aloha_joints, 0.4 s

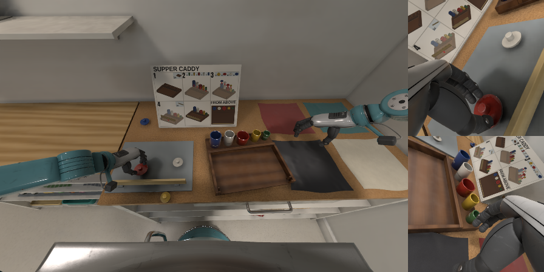R joints 77 81 -80 96 115 -55 -52, 455 -398 944, 0 0 -100, 57 82 0, 68, tips 15 5 124, 21 88 125, 4 88 125. L joints 61 77 -89 130 30 -41 51, 385 266 843, 0 0 -100, -91 42 0, 32, tips 15 -23 124, 21 -70 125, 4 -70 125. Torso joints 308. Base. Head 0 52. Camera 143 0 1356, 62 0 -79, 0 -100 0
[1.058, 1.345, -1.562, 2.264, 0.521, -0.713, 0.894, 0.33, 0.015, -0.023, 0.124, 0.021, -0.070, 0.125, 0.004, -0.070, 0.125, 1.352, 1.420, -1.400, 1.678, 1.999, -0.952, -0.901, 0.71, 0.015, 0.005, 0.124, 0.021, 0.088, 0.125, 0.004, 0.088, 0.125, 0.308, 0.000, 0.000, 0.000, 0.002, 0.907]

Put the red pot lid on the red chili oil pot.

[1.046, 1.333, -1.570, 2.250, 0.493, -0.709, 0.908, 0.26, 0.015, -0.029, 0.124, 0.021, -0.065, 0.125, 0.004, -0.065, 0.125, 1.351, 1.420, -1.400, 1.678, 1.999, -0.951, -0.901, 0.72, 0.016, 0.004, 0.124, 0.021, 0.088, 0.125, 0.004, 0.089, 0.125, 0.308, 0.000, 0.000, 0.000, 0.000, 0.907]
